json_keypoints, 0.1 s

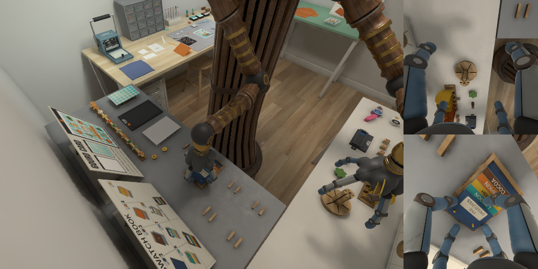R 495 -253 37, 0 0 -100, 71 71 0, 89, tips 0 -54 179, 54 0 179, 0 55 179, -54 0 179. L 661 284 213, 0 0 -100, 0 -100 0, 195, tips 0 110 179, 110 0 179, 0 -110 179, -110 0 179. Base. Camera 927 -275 859, -62 3 -78, 1 100 3
{"right": {"points": [494.9, -252.5, 157.2, 456.4, -291.2, 37.2, 533.5, -214.0, 37.2], "thumb": [0.0, -54.2, 178.8], "index": [54.0, -0.1, 178.9], "middle": [0.0, 54.5, 178.9], "ring": [-53.7, -0.4, 179.0]}, "left": {"points": [661.2, 284.7, 333.2, 661.1, 176.8, 213.4, 660.9, 392.2, 213.0], "thumb": [0.0, 109.8, 178.8], "index": [109.8, 0.0, 178.8], "middle": [0.0, -109.8, 178.8], "ring": [-109.8, 0.0, 178.8]}, "base": [0.0, 0.0, 0.000]}

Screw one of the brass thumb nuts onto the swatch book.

{"right": {"points": [492.7, -254.6, 163.8, 454.5, -293.7, 43.9, 530.8, -216.0, 43.7], "thumb": [0.0, -54.3, 178.7], "index": [54.2, 0.0, 179.2], "middle": [0.0, 54.4, 178.9], "ring": [-54.1, -0.4, 179.1]}, "left": {"points": [660.9, 284.7, 333.3, 660.9, 176.9, 213.4, 660.7, 392.3, 213.2]}}
